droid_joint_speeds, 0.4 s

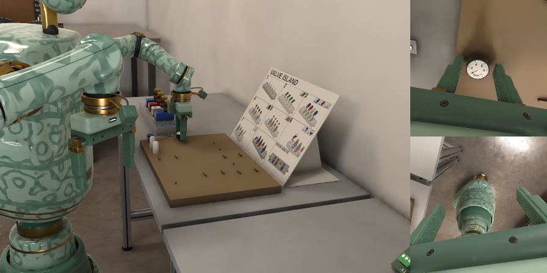R joints 147 85 -115 138 -116 127 -141, 311 -340 182, 0 0 -100, -50 -86 0, 110. L joints 106 75 -110 128 111 -93 102, 378 329 25, 0 0 -100, 37 -93 0, 47. Torso joints 288. Base. Camera 531 -1057 520, -5 94 -34, 100 6 3

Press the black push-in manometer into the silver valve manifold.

[0.00, 0.00, 0.00, 0.00, 0.00, 0.00, 0.00, 0.00, -0.01, 0.00, -0.01, 0.01, -0.04, 0.01, 0.01, 0.93, 0.000, 0.000, 0.000, 0.000]
